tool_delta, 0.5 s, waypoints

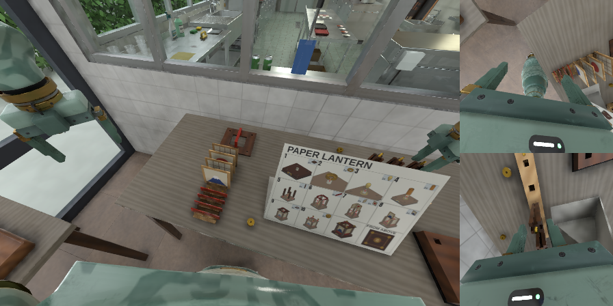R 626 406 294, 0 100 -1, -28 -1 -96, 42. L -338 273 249, 0 100 0, 87 0 50, 110. Base. Camera 1409, 0 77 64, 100 0 0

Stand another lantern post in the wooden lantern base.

R501500538500500500500 L500500500 B500500500
